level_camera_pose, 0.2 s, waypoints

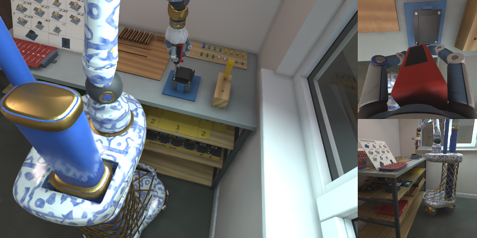R 44 555 790, 5 99 10, 70 4 -71, 37, tips 0 -27 145, 34 10 146, -8 14 141. Base. Camera 1628, 8 78 62, 99 -10 0
R511639448505599510570504429037t500500500i500500500m500500500 B500500500

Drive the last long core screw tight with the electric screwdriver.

R511641448505599510570504429022t499524489i466477481m516491488
